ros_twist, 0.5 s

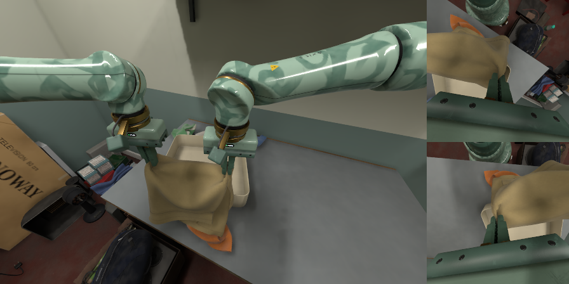R 395 -36 258, 1 0 -100, 12 99 0, 3. L 415 168 269, 0 -1 -100, 11 99 -1, 4. Base. Head 0 40. Camera 152 0 556, 77 0 -64, 0 -100 0

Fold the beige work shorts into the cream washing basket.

right_twist: {linear: {x: 0.000, y: 0.000, z: 0.000}, angular: {x: 0.00, y: 0.00, z: 0.00}}
right_gripper: {position: 0.001}
left_twist: {linear: {x: 0.000, y: 0.000, z: 0.000}, angular: {x: 0.00, y: 0.00, z: 0.00}}
left_gripper: {position: 0.000}
cmd_vel: {linear: {x: 0.073, y: -0.007}, angular: {z: 0.000}}
head: {pan: 0.00, tilt: 0.00}
